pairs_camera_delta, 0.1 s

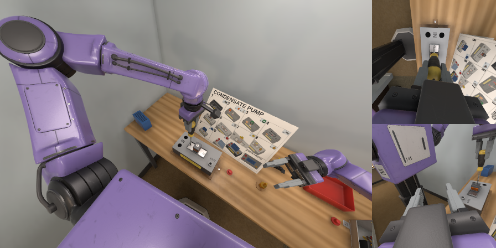R 290 168 410, -98 17 -6, -17 -79 59, 56. L 23 8 530, 0 60 80, 68 -59 44, 28. Base. Camera 689, 0 -60 -80

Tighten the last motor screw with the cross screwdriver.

R: position x=+0 y=+0 z=+0 | L: position x=+0 y=+3 z=+5 rotation rx=-0.3 ry=+1.2 rz=+1.6 grip=-28 | base forward=+0 left=+0 turn_left=+0.0
